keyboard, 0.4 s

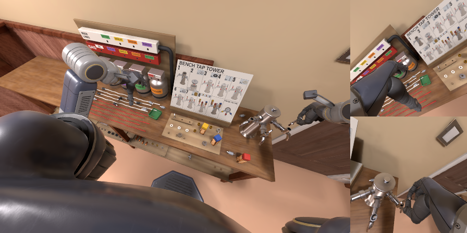R 535 438 257, -1 100 0, 66 0 75, 0, tips 18 36 106, 19 54 108, 7 45 63, -10 42 56, -22 42 51. L -161 376 358, 0 100 0, -33 0 -94, 96, tips 15 12 123, 21 -106 124, 4 -106 125, -13 -107 122, -28 -104 102. Base. Camera 1507, 0 85 53, 100 0 0

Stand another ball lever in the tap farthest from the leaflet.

R> d20 f15 s7 e1
